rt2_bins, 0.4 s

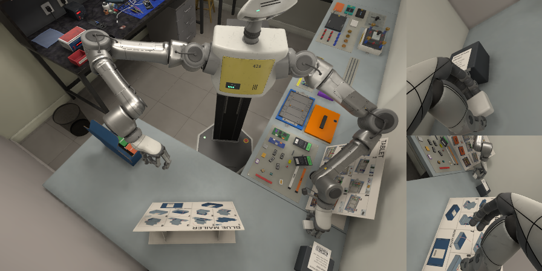R 539 -342 332, 33 -4 -94, 15 99 1, 59, tips 12 13 134, 26 88 135, 7 89 135, -11 43 71. L 683 365 67, 8 0 -100, -100 -3 -8, 35, tips 14 -23 134, 26 -75 135, 7 -75 135, -11 -47 60. Base. Camera 815 -124 1092, -48 -5 -87, -9 100 0

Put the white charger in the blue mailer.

0 128 128 128 128 128 128 109 128 128 128 128 128 128 128 128 128 128 128 128 106 75 162 128 128 128 204 128 128 128 128 128 128 128 128 128 128 128 128 128 128 128
